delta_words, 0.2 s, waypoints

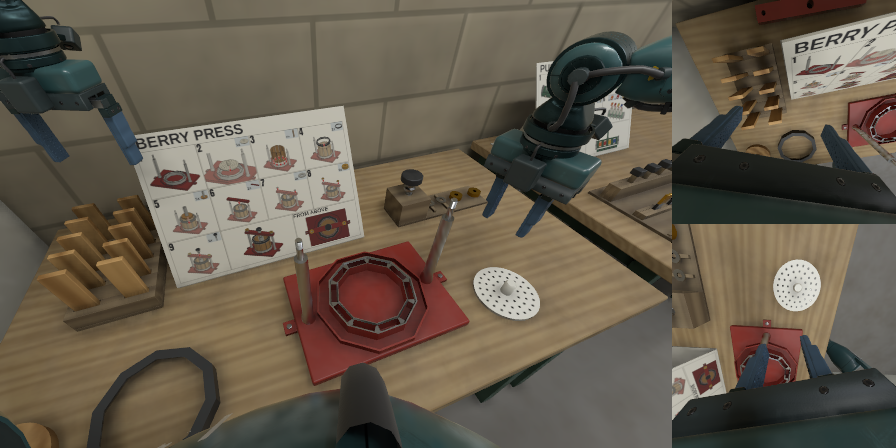R 265 290 324, 0 100 0, 60 0 -80, 45. L -361 210 379, 1 100 0, 100 -1 -8, 110. Base. Head 5 43. Camera 492, 0 68 73, 100 0 0

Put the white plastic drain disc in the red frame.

R right 31 down 50 away 6 cw 9 L right 0 tipaway 0
